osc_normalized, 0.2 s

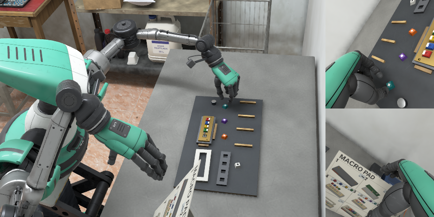R 469 -279 387, 0 0 -100, 100 0 0, 96, tips 15 -12 123, 21 106 124, 4 106 125, -13 107 122, -28 104 102. L 576 369 52, 1 -1 -100, -85 53 -1, 11, tips 15 -29 125, 15 -65 126, 7 -44 75, -10 -40 66, -21 -39 59. Base. Camera 743 -859 1077, -25 72 -65, 97 24 -10

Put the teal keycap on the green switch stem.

[0.000, 0.000, 0.000, 0.000, 0.000, 0.000, -1.00, 0.000, 0.000, 0.000, 0.000, 0.000, 0.000, 0.000, 0.000, 0.000, 0.000, 0.000, 0.000, 0.000, 0.000, 0.000, -0.004, -0.001, -0.009, 0.000, 0.000, 0.000, 0.78, 0.000, 0.000, 0.000, 0.000, 0.000, 0.000, 0.000, 0.000, 0.000, 0.000, 0.000, 0.000, 0.000, 0.000, 0.000, 0.000, 0.000, 0.000]
